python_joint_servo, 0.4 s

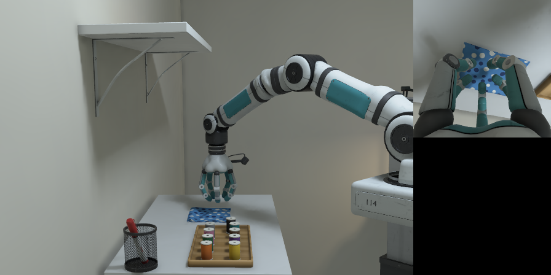R joints 91 58 60 -2 61 -98, 46 -699 1007, -2 0 -100, 99 14 -2, 44, tips 0 -31 146, 28 -9 146, 17 24 146, -17 24 146, -28 -9 146. Torso joints 801. Camera 1167 538 1410, -65 -75 -12, -75 66 -2
arm.servo_j([1.580, 1.020, 1.050, -0.028, 1.064, -1.708])
arm.gripper.move(0.044)
arm.move_thumb(0.000, -0.031, 0.146)
arm.move_index(0.028, -0.009, 0.146)
arm.move_middle(0.017, 0.024, 0.146)
arm.move_ring(-0.017, 0.024, 0.146)
arm.move_little(-0.028, -0.009, 0.146)
torso.move(0.801)

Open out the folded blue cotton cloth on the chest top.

arm.servo_j([1.604, 1.052, 1.020, 0.009, 1.067, -1.766])
arm.gripper.move(0.046)
arm.move_thumb(0.000, -0.031, 0.147)
arm.move_index(0.029, -0.010, 0.147)
arm.move_middle(0.018, 0.025, 0.147)
arm.move_ring(-0.019, 0.025, 0.147)
arm.move_little(-0.030, -0.010, 0.147)
